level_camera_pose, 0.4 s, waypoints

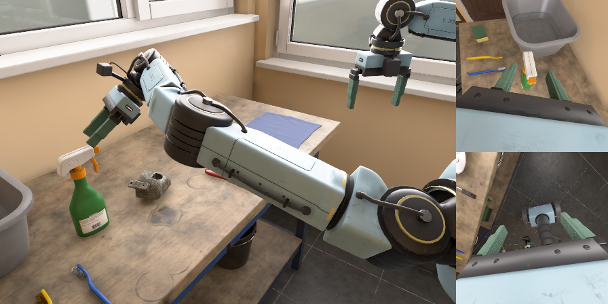R 361 291 754, 0 100 0, 99 0 15, 110. L -312 329 650, -68 61 -41, -46 7 88, 60. Camera 580, 0 50 87, 100 1 0
R590573438500600500599500515110 L422582412432561459454507588060

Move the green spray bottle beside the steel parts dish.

L420585411433558453443501582060
